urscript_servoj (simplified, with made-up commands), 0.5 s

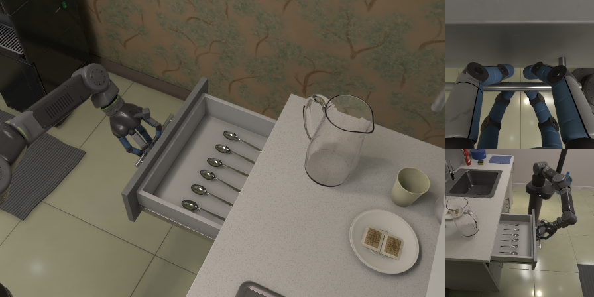R joints 121 -84 114 37 -154 -80 48, 609 310 29, 32 -56 -77, -88 12 -45, 23, tips 0 -21 147, 18 0 146, 0 18 146, -18 0 146. Camera 313 -392 1074, 36 46 -81, 82 -57 4
servoj([2.1112, -1.4652, 1.9935, 0.6371, -2.6839, -1.4012, 0.8303])
rq_move(216)
set_thumb([0.000, -0.021, 0.147])
set_index([0.018, 0.000, 0.146])
set_middle([0.000, 0.018, 0.146])
set_ring([-0.018, 0.000, 0.146])

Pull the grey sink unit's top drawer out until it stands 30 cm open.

servoj([2.0807, -1.4275, 1.9682, 0.6161, -2.6805, -1.4725, 0.8314])
rq_move(153)
set_thumb([0.000, -0.038, 0.147])
set_index([0.038, 0.000, 0.146])
set_middle([0.000, 0.038, 0.146])
set_ring([-0.038, 0.000, 0.146])
